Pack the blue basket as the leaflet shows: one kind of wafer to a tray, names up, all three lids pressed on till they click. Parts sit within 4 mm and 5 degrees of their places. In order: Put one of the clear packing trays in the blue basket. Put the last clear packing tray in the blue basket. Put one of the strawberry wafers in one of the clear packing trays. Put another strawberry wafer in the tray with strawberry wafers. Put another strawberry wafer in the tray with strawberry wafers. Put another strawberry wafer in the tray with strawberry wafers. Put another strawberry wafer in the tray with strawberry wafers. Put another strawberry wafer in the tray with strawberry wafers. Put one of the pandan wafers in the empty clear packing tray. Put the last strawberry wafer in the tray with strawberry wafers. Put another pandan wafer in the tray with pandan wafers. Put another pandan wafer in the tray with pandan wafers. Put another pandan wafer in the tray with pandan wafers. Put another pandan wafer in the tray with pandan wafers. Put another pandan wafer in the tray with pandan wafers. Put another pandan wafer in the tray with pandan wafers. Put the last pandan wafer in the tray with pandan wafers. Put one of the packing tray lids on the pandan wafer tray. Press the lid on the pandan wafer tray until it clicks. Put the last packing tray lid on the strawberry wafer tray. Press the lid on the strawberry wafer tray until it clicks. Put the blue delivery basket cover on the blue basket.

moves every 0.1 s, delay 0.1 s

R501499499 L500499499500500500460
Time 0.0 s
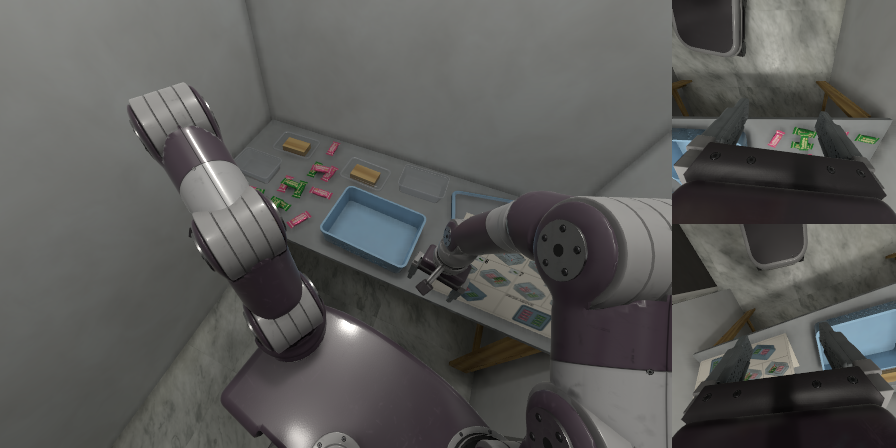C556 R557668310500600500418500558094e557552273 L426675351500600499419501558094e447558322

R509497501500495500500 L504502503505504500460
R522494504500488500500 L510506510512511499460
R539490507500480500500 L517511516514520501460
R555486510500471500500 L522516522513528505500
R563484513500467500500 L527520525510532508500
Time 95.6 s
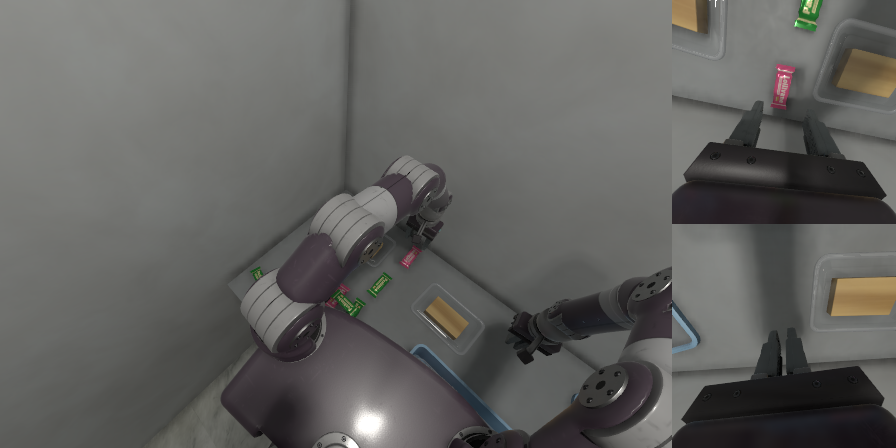C556 R619705285500600500422500562012e602582269 L566705365500600500425500566056e531597331

hold
hold
hold
hold
hold
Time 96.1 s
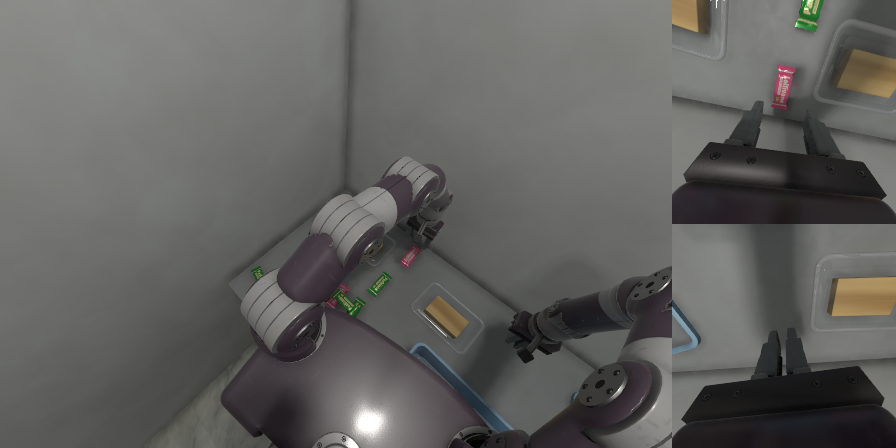C556 R619705285500600500422500562012e602582269 L566706365500600500425500566056e531598331

L501509499
L502521500
L502531501
L500536501
L499538499
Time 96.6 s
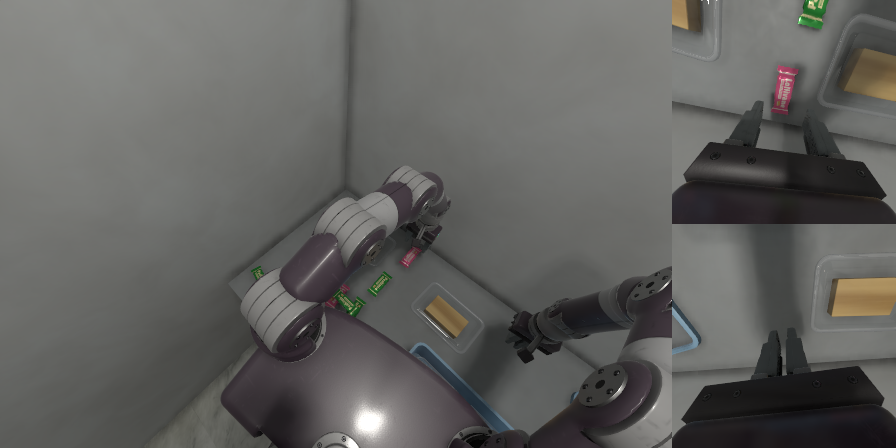C556 R619705285500600500422500562012e602582269 L567718365500600500425500566056e533610332

L499536499
L499527500
L499518500
L500512500
L499510499
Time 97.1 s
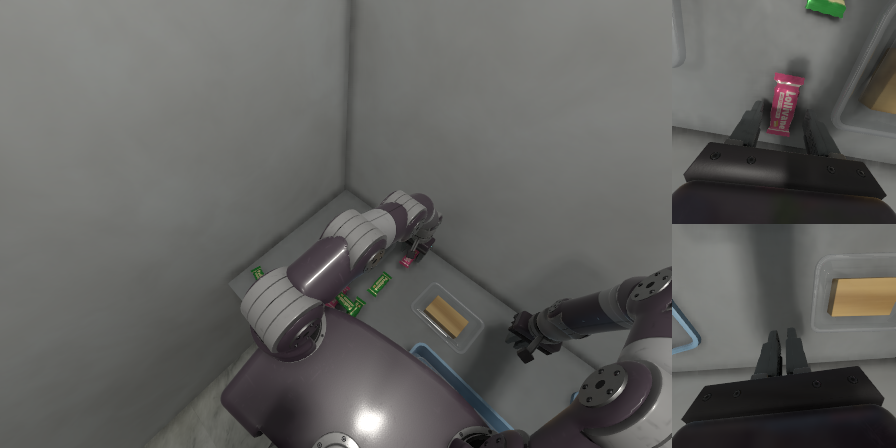C556 R619705285500600500422500562012e602582269 L567732366500600500425500566056e532625332

L499505499
hold
hold
L499499500
L499499500500500500481
hold
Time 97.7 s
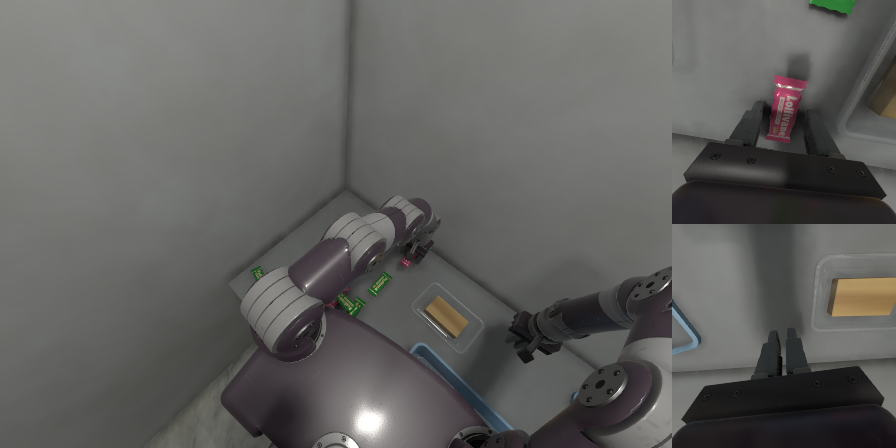C556 R619705285500600500422500562012e602582269 L567734365500600500425500566056e532626332

hold
hold
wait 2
R487499504500496500540 L499486499
R474499508500491500540 L499471499
R459499513500485500540 L497457500
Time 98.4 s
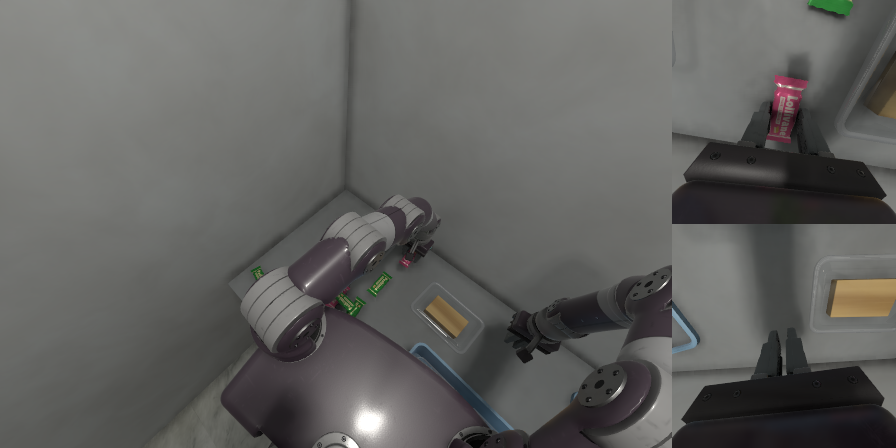C556 R615706287500600500419500559012e599582271 L567730365500600500425500566039e532619332

R446499517500481500540 L493450500500503500500
R440499518500479500540 L480451500500510500500
R439499518501478500514 L464459500499517501500
R438499519501478500500 L448474501499524501500
R439499519500478501500 L438489502500529501500
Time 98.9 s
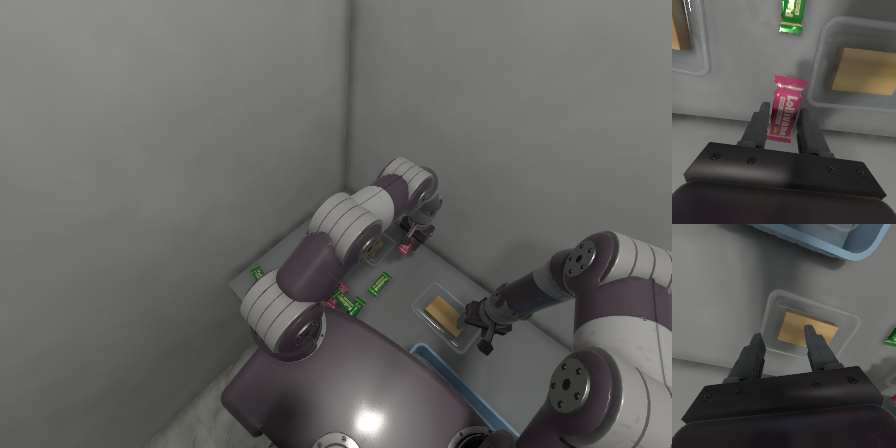C556 R586705296501600500403501525056e577580283 L557707366501600501438500579039e525593334

R439499518500478501500 L433497502500532501500
R439499519500478501500 L432499502500533501500
R439499519500478500500 L433499501500532501500
R439499519501478500500 L433499501500532502500
R440499517501479501500 L433500501501532502500
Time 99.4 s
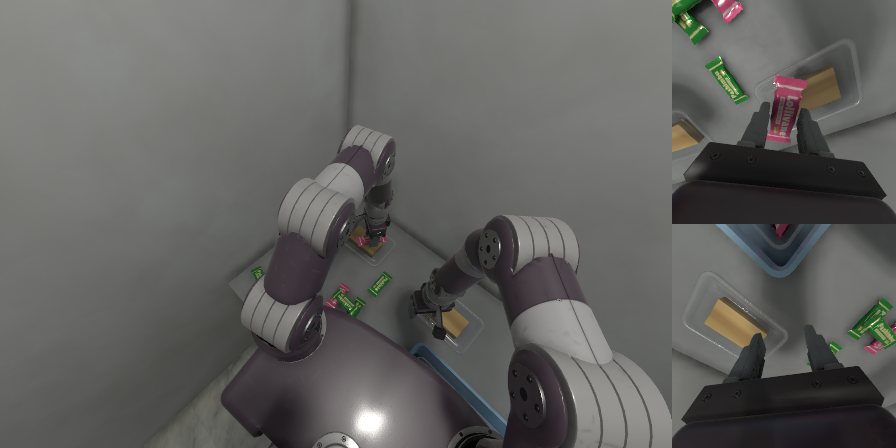C556 R551705307501600500402501479056e551581288 L518705367501600500500500600039e505584340

R440499517500479501500 L433500501501533501500
R440499519500478501500 L434499501500532501500
R440500519500478501500 L437500500500531502500
R442504517500479501500 L449500500501525502500
R446510516500481502500 L463499500500518501500
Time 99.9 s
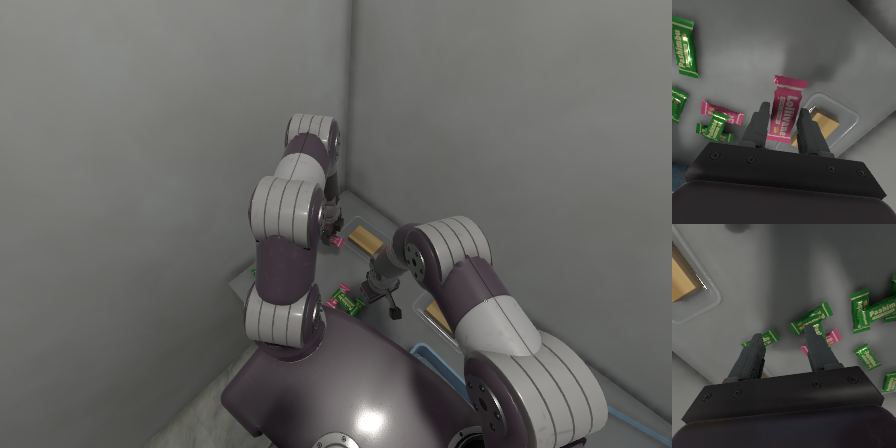C556 R522706316502600500416501445056e529586288 L487706368501600500550499586039e483582344

R461521512501486502500 L481499499500510501500
R476530507501491501500 L494499499
R489532503501495501500
R497527501
R500515500
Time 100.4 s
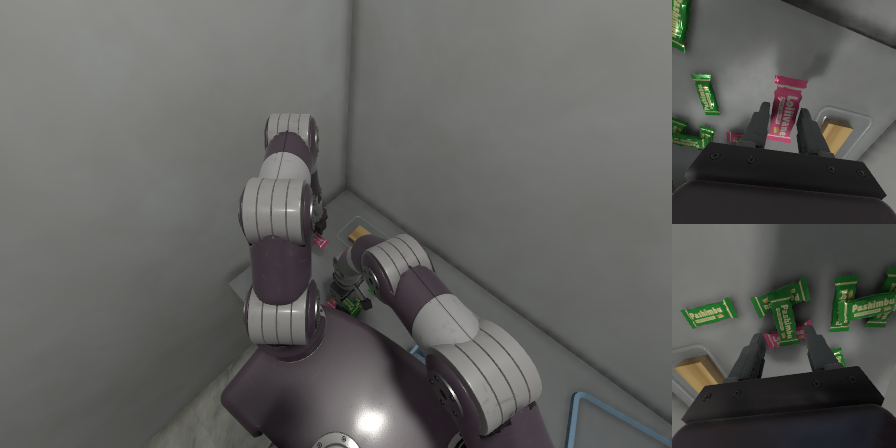C556 R506720321501600500429500430056e522602290 L480706368501600500560499580039e480582344

hold
L500499498
R500499499500500500500
hold
hold
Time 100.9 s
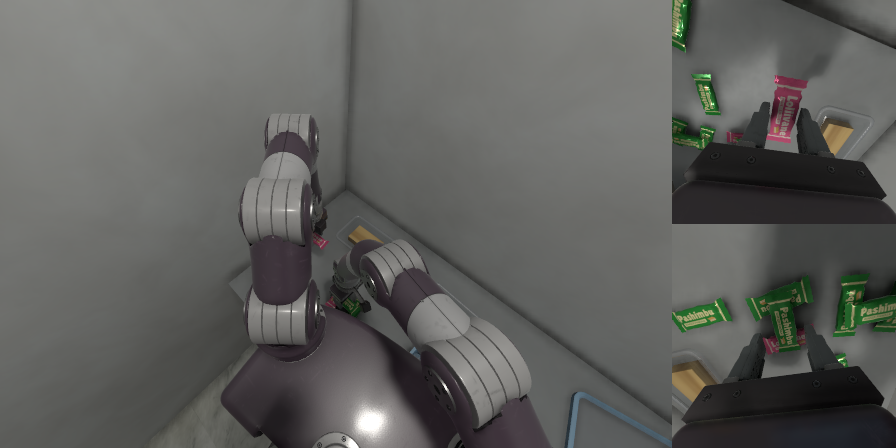C556 R506722321500600500428500430056e522604291 L480706368500600500560500580039e480582344

hold
hold
hold
R502499498 L501499498
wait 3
R501506496
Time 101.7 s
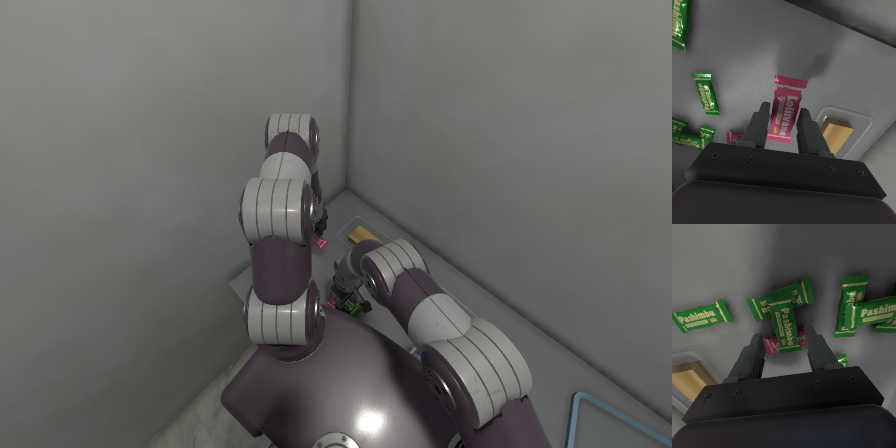C556 R507722321500600500428500430056e522604291 L480706368500600500560500580039e480582344

R502513494500499500500
R502513495
R501510498
R500509499
R500508499
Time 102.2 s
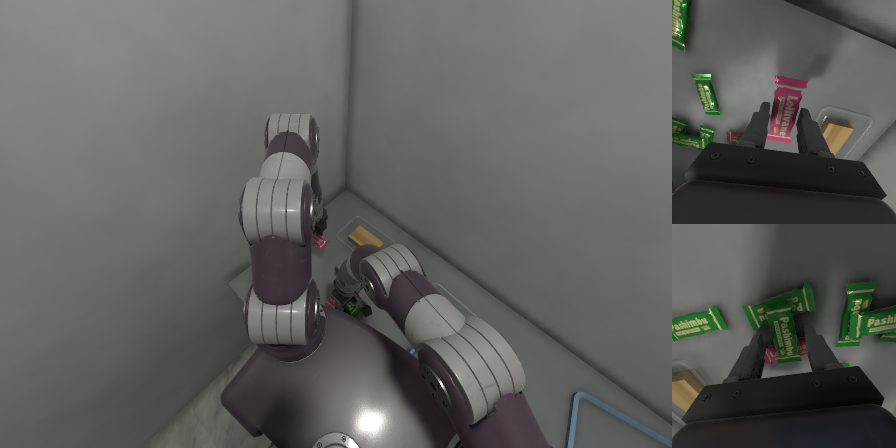C556 R507728319500600500429500429056e522609291 L480706368500600500560500580039e480582344

R500505499
hold
hold
R500499499500500500481
hold
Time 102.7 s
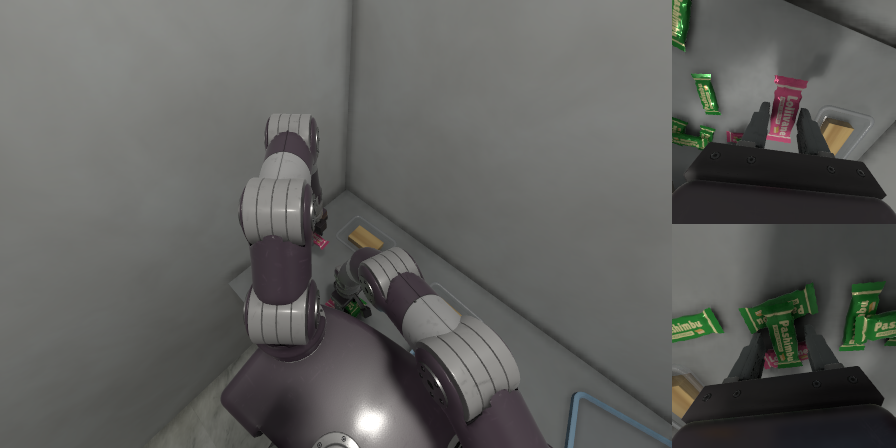C556 R507730319500600500429500429047e522611291 L480706368500600500560500580039e480582344

hold
hold
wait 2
R500486499
R501472499 L502498497499500500500
R504460498 L510498490495500501500
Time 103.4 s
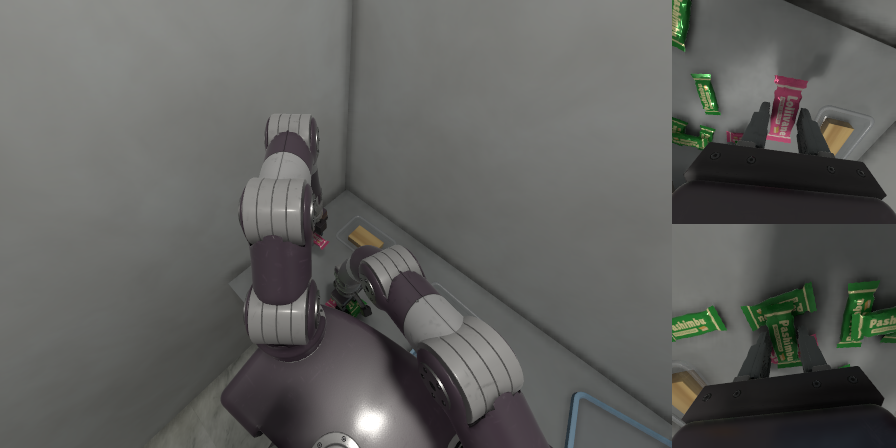C556 R507724319500600500429500429039e522605290 L481706368501600500560500580039e480582344

R510453496 L520498480491500501500
R526457493500499500500 L533499470490500502500
R542467489 L543499463490501503500
R554481486499498500500 L547498460492501504500
R560493485 L547498459494501505500
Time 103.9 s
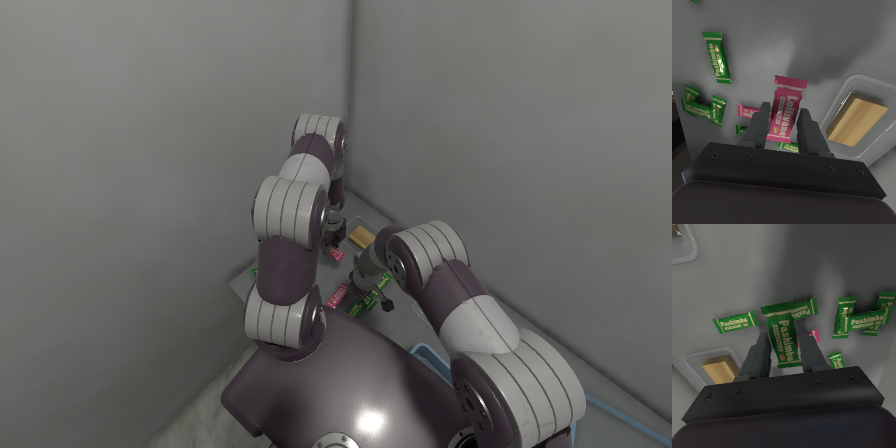C556 R527705315499600500431500428039e533584289 L501705350494598482561518577039e496582342

R563499484500498499500 L547499459496501505500
R563500484500498499500 L548499460500501504500
R563500484500498499500 L548499461506500500500
R563499483500498499500 L550499462511500495500
R563499483500498499500 L551499463513501490500
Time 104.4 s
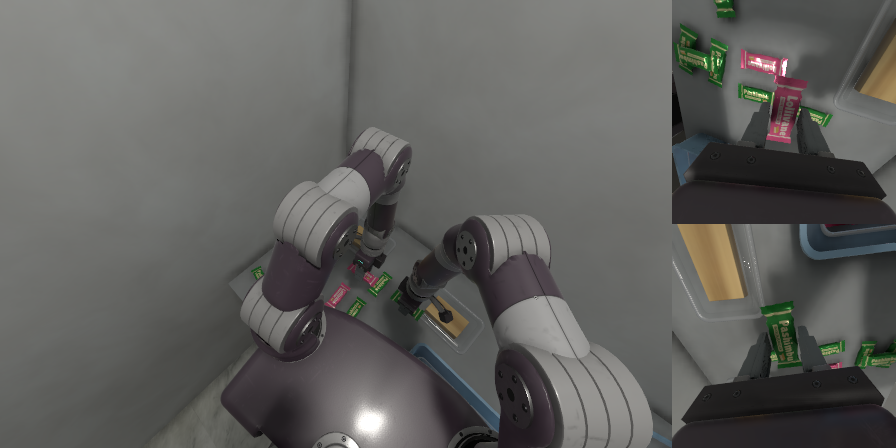C556 R557705308499600501433500426039e557581289 L524705331490599489561514578039e520580326

R562499484500498499500 L551499464513501486500
R555500486499498499500 L545499469510500486500
R548500488499498499500 L539498474507500487500
R544499489 L536497477506500488500
R546498489500499499500 L530497481509500491500
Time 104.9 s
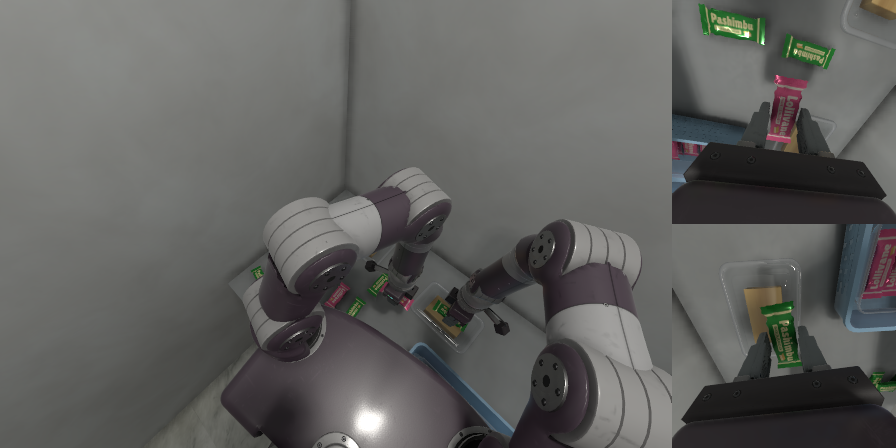C556 R589705301499600500436500423039e580581284 L549706315514598510561483577039e526581304

R549499488500498499500 L525497487513499494500
R545501488 L516498493512499496500
R537500491500499499500
R522498494 L499499499
hold
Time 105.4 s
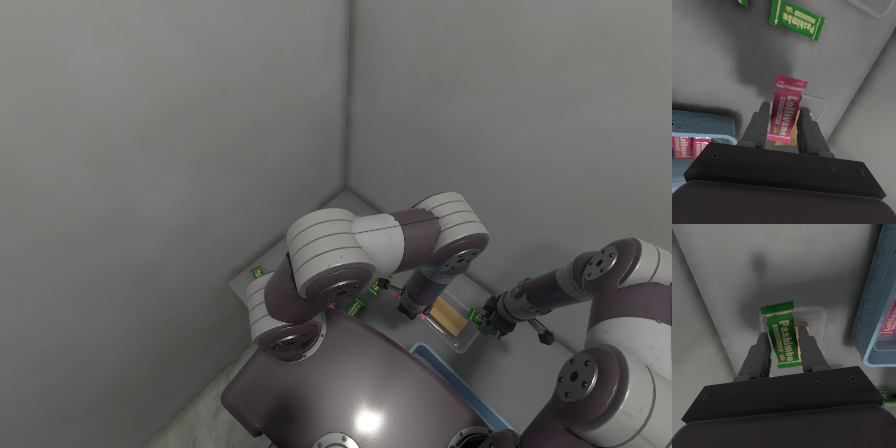C556 R607705297499600500438500422039e593582278 L554705312518596523560471575039e535581296

R501499499 L498499500
hold
hold
R499499500
hold
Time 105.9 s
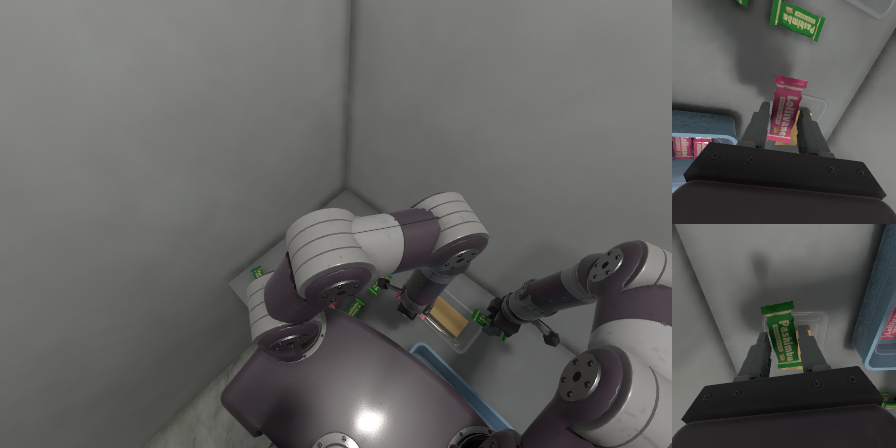C556 R607706297500600500438500422039e594582278 L554705312518596522560471575039e535581296

L498499500
hold
L498500500
L499500500
hold
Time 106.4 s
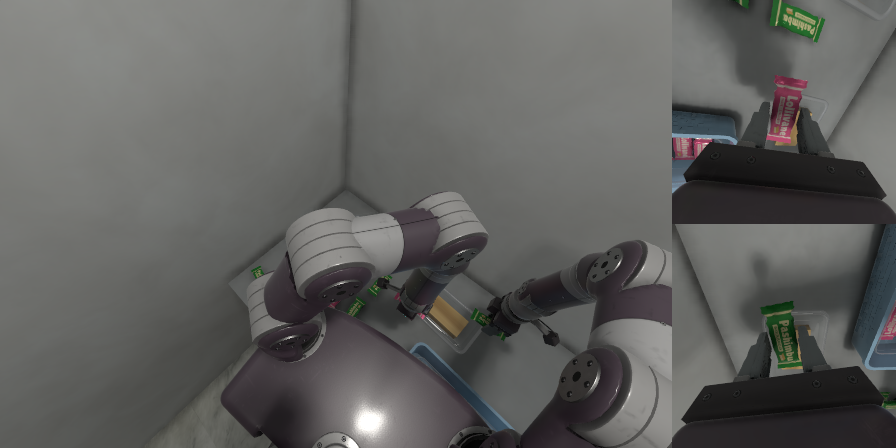C556 R607706297500600500438500422039e594582278 L554705312518596522560471575039e535581296

B499499500
B492496496
B481490490
B469484485
B459478480
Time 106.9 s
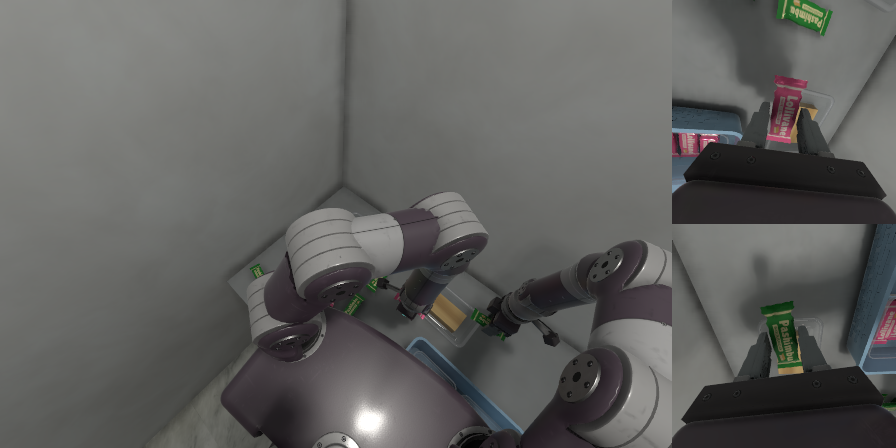C557 R607706295500600500438500422039e593582279 L553705310518596522560471575039e534581296

B452474476
B448473475
B447473474
B451474476
B457477479
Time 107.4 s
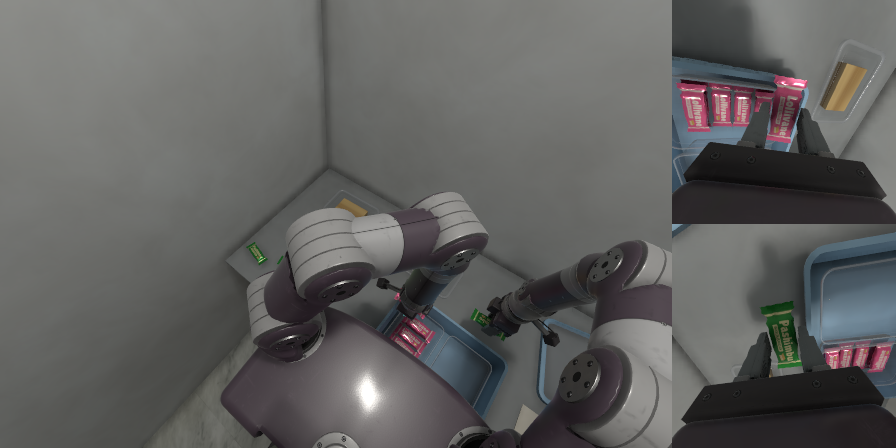C556 R607705297500600500438500422039e594582282 L554705313518596523560471575039e535581300

B467482483
B478489489
B490495495
hold
hold
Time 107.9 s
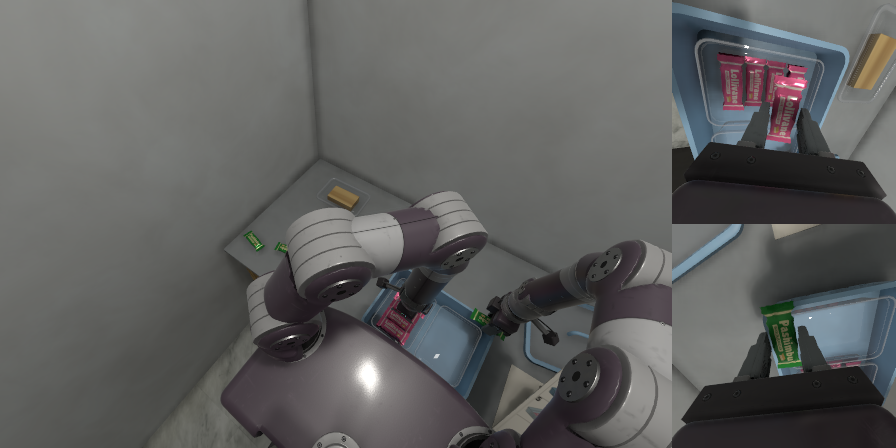C556 R607705297500600500438500422039e594582278 L554705313518596522560471575039e535581297

hold
hold
hold
hold
hold
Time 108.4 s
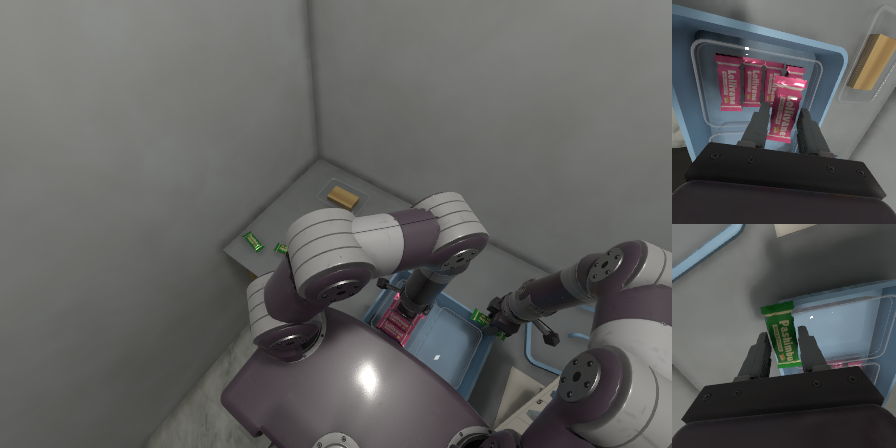C556 R607705297500600500438500422039e594582278 L554705312518596522560471575039e535581297

hold
hold
L499499499
hold
hold
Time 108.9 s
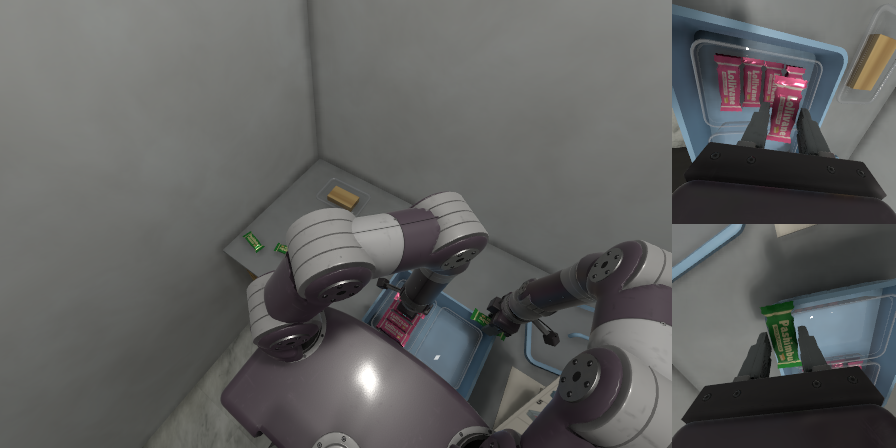C556 R607705297500600500438500422039e594582278 L554705312518596522560471575039e535581296

hold
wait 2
L500508500
L501518501500499500500
L501528501
L500534500
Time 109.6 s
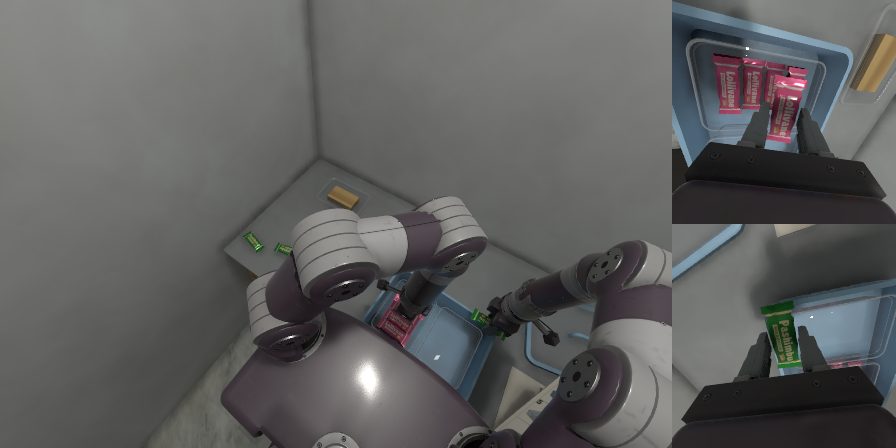C556 R607705297500600500438500422039e594582278 L555713313518596522559471575039e537589297

L499532499
L498526499
L498518499
L499510499
L500504500
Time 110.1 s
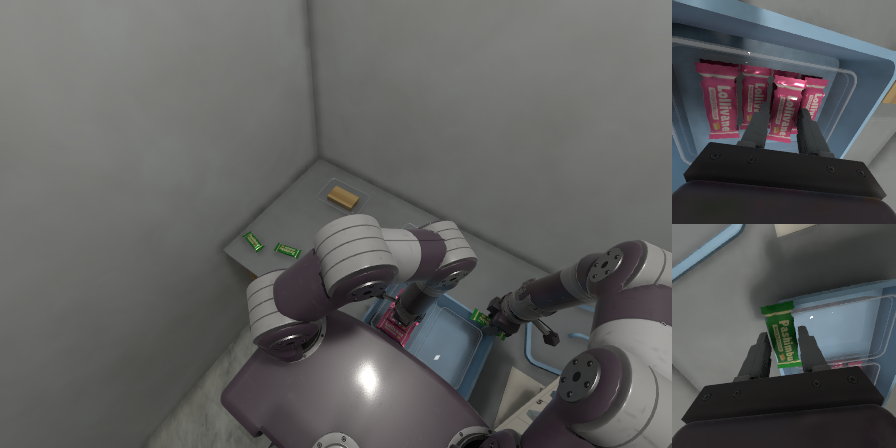C556 R607706296500600500438500422039e594582278 L554726312518596523559471575039e540602298

L499501500500500500504
hold
hold
L501499501
L502499502
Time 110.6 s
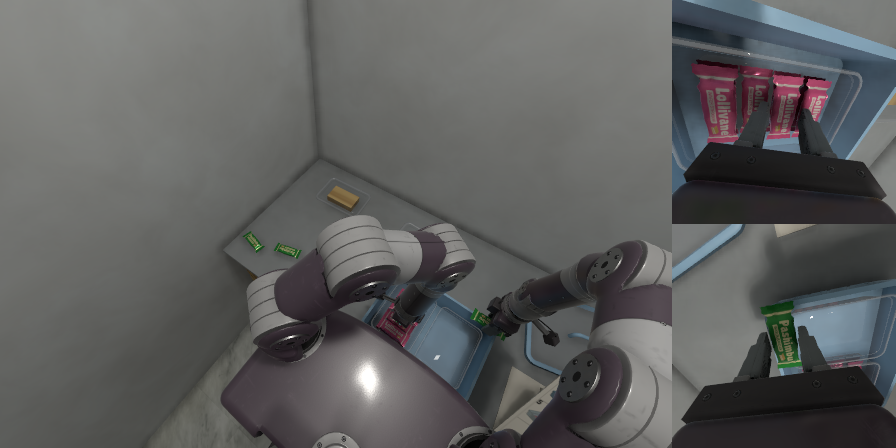C556 R607706296500600500438500422039e594582278 L555727313518596523559471575043e540602298

L501499502
hold
hold
hold
L496487496
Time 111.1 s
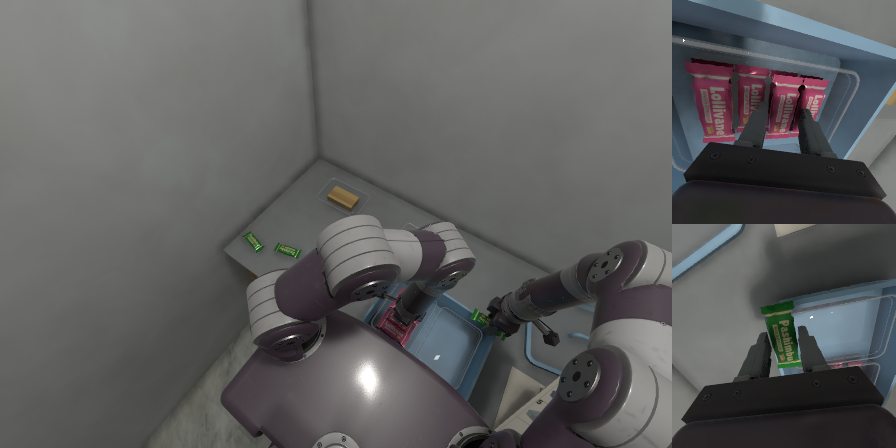C556 R607706296500600500438500422039e594582278 L555727313518596522559471575043e540602298

L494472493499500500500
L490461492494498500500
L483456495488495500513
L469465512485484505500
L457479530485473511500
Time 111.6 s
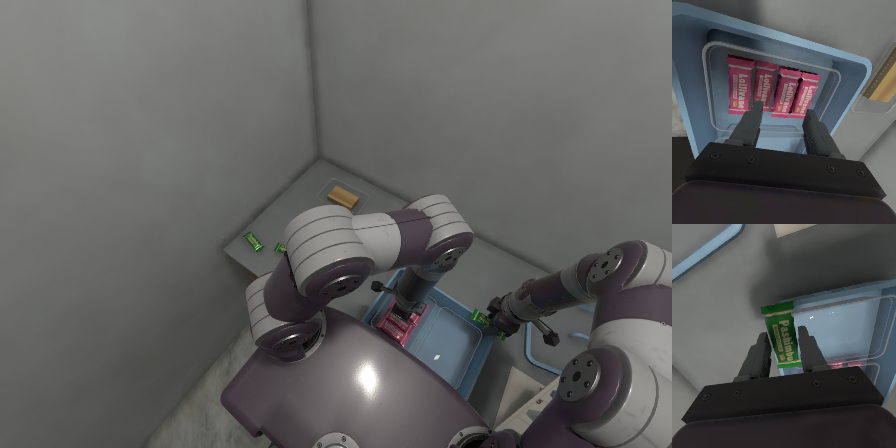C556 R607705297500600500438500422039e594582278 L547708313514599510550484585056e529582303

L454491540486468513500
L453498543488466514500e487498555
L451501545492464511500e478503551
L450500547495463508500e467504545
L453499548498463505500e462505538
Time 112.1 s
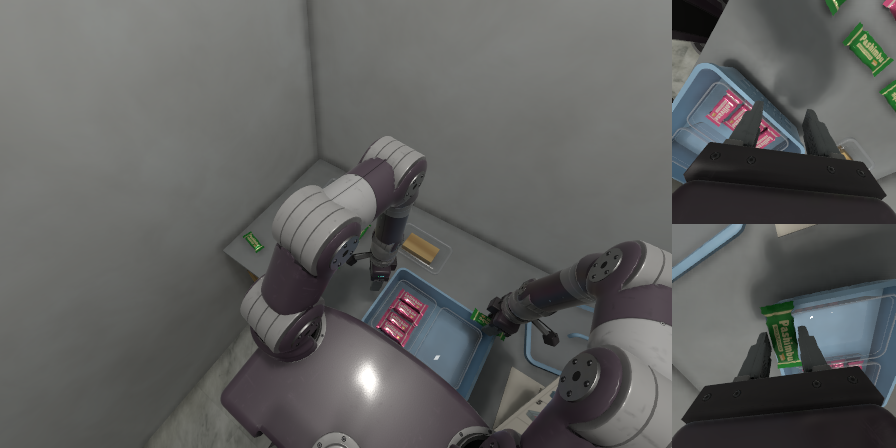C556 R607706296500600500438500422039e593583277 L522706336494599491489509599056e515581328

L454499548501464503500e460505533
L455499550502464502500
L456500549503464502500
L456503549503464502500
L457507547504465501500
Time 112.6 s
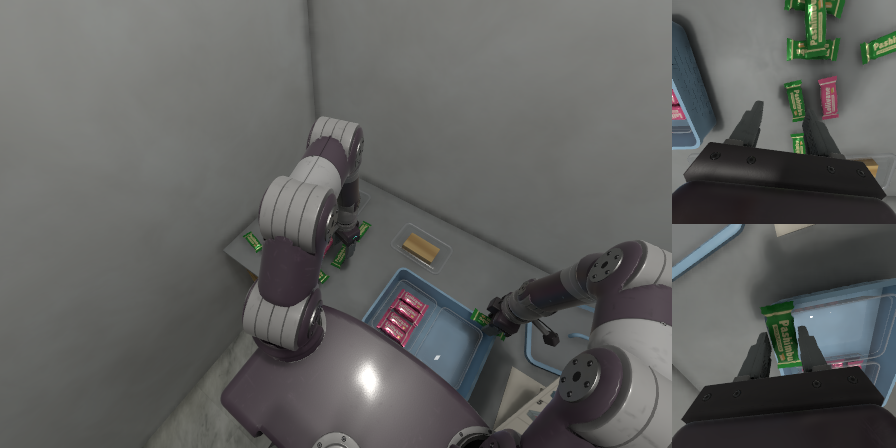C556 R607706296500600500438500422039e594582277 L499706362499599490429506570056e494584343

L466519537505473501500
L478530524506482501500
L489533513506490501500
L496529505506496500500
L499518501
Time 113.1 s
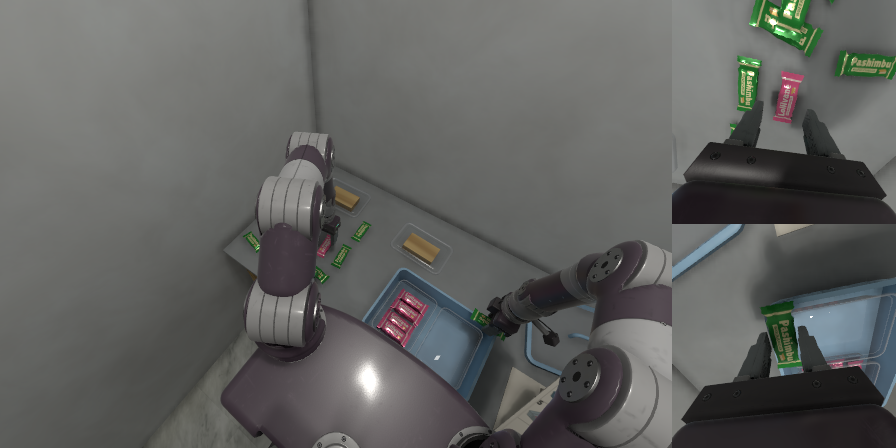C556 R607706296500600500438500422039e594582277 L489722374501600498411501545056e485599350

hold
hold
L500499499501500500500
hold
hold
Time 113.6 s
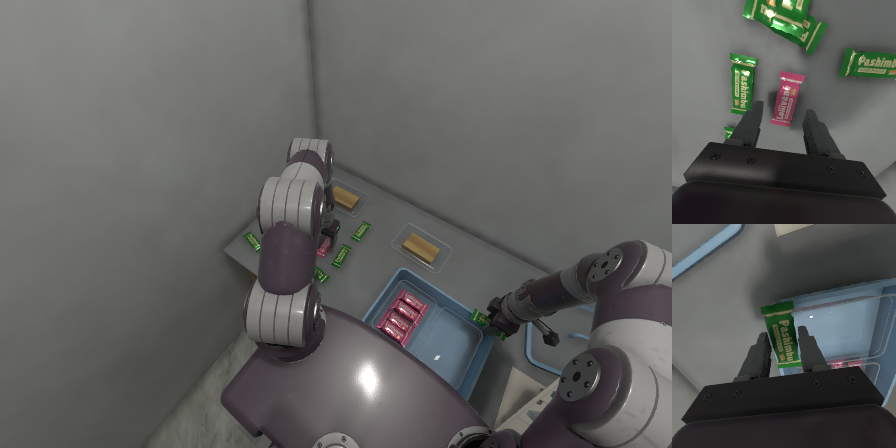C556 R607706296500600500438500422039e594582277 L489723375500600500411500545056e485600350

hold
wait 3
L499509500500501500500
L497519502
L498520501500501500500
L499517500
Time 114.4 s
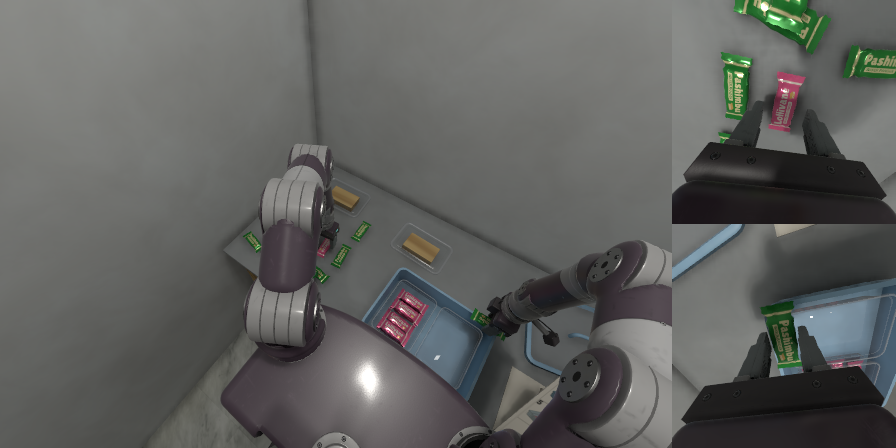C556 R607706296500600500438500422039e594582277 L488729376500600499411501546056e485607351

L500514499
L500510499501500500500
L500505499
hold
hold
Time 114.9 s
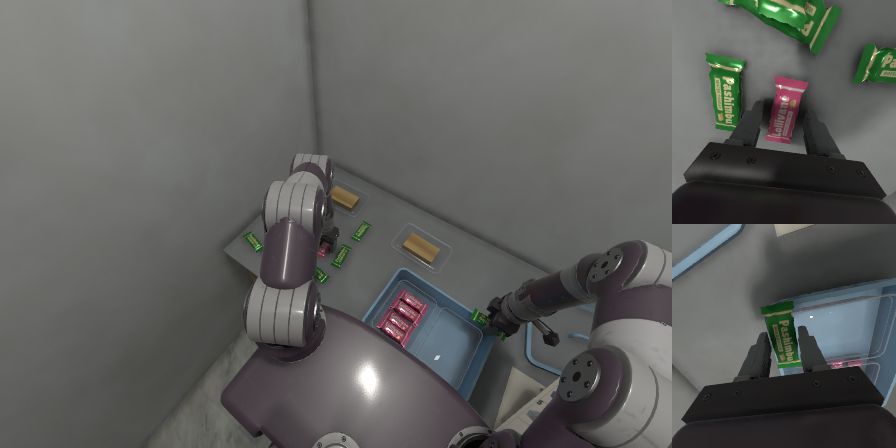C556 R607706296500600500438500422039e594582277 L488734376500600500411500547056e485612351

L500499499500500500481
hold
hold
hold
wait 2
L500486499
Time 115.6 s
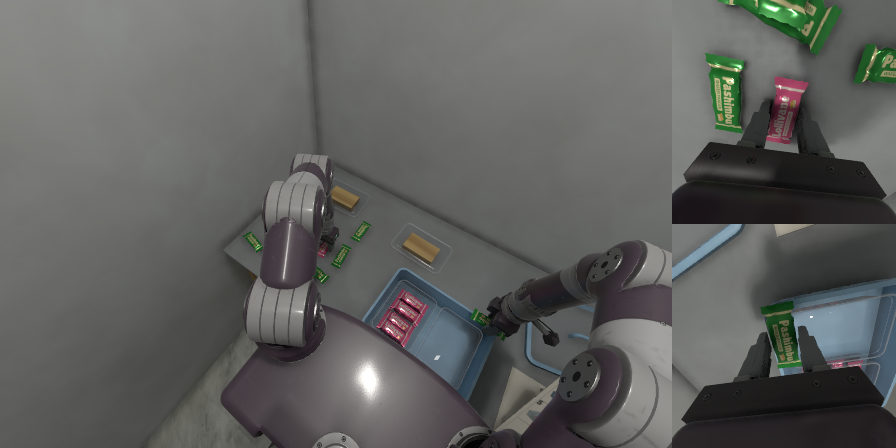C556 R607706296500600500438500422039e594582277 L488734375500600500411501547039e485612351

L500471499
L501459497498499500500
L503452494496498501500
L510452485495493502500
L520458474494487502500
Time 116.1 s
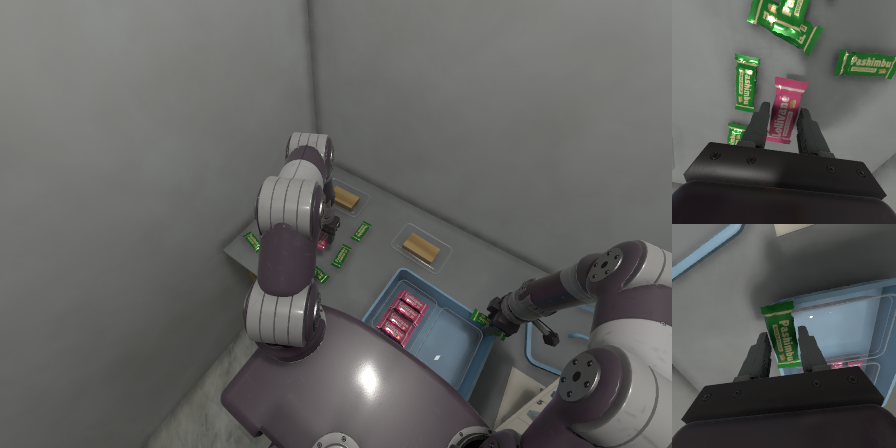C556 R607706296500600500438500422039e594582277 L490713373499600496409501542039e487591348

L530473462495480503500
L538486453497475504500
L541495449498473504500
L542498449499473504500
L541500450500473504500
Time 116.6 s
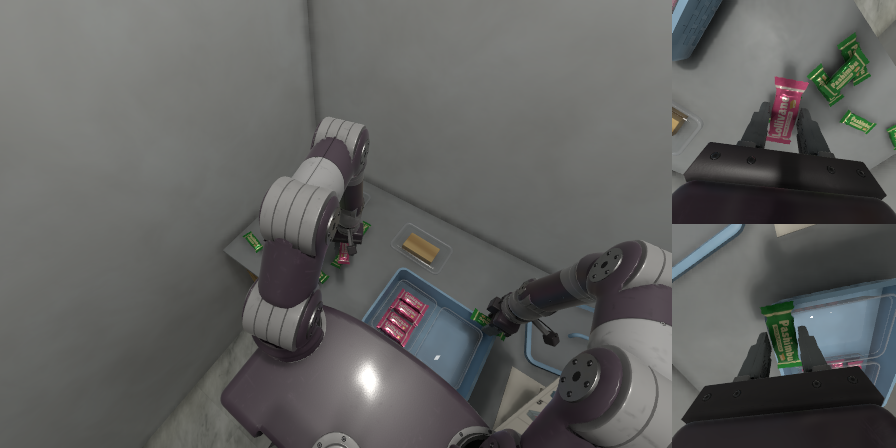C556 R607706296500600500438500422039e594582278 L512705347494599491400494494039e504581337

L541500450502473504500
L541500449503473503500
L542499449504472502500
L542499449504472500500
L541500451504473499500
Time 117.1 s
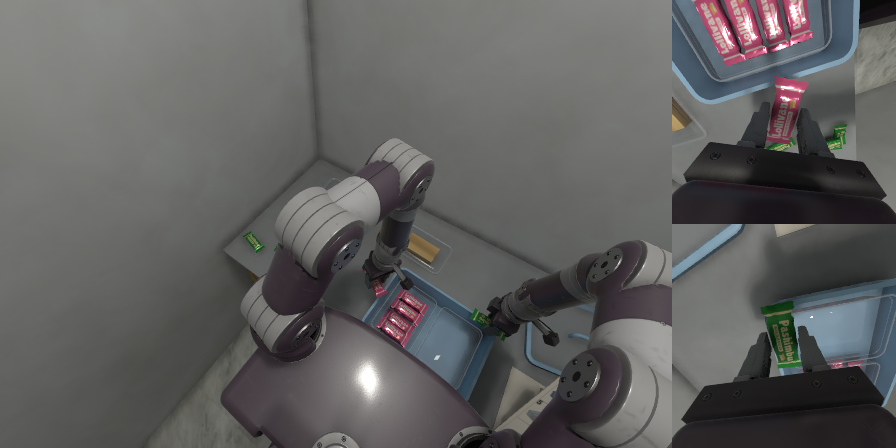C556 R607706296500600500438500422039e594582278 L532705323492600495414491449039e526580317

L541502452504473498500
L538505456504475496500
L526514470502483495500
L512520485501492495500
L504515495501497496500
